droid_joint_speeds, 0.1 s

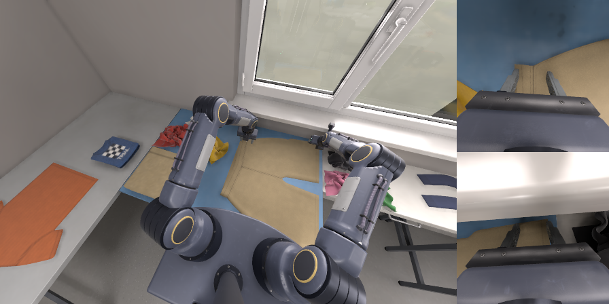R joints 13 72 -2 52 -21 18 -1, 753 -305 803, 57 0 -82, 0 -100 0, 56. L joints -10 70 -4 66 -29 38 28, 639 100 802, 21 0 -98, 0 -100 0, 57. Torso joints 553. Base. Camera 42 22 1554, 53 18 -83, 32 -95 0

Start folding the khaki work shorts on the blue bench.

[0.00, 0.02, 0.00, -0.01, 0.00, -0.01, 0.00, 0.49, 0.00, 0.02, 0.00, -0.01, 0.00, -0.02, 0.00, 0.48, 0.000, 0.000, 0.000, 0.00]
